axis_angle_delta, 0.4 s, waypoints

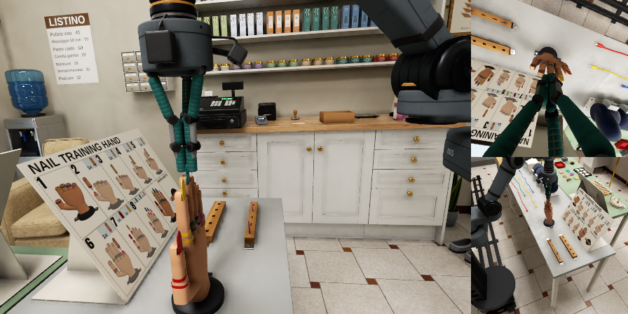R 600 206 1018, 0 0 -100, -94 35 0, 3. Base. Camera 409 575 1127, 28 -93 -24, -96 -28 -4

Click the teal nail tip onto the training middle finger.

position: 0.0 0.0 0.2; rotation: 0.15 0.91 -0.39 0.7; gripper: 0.0
base: 0.0 0.0 0.0
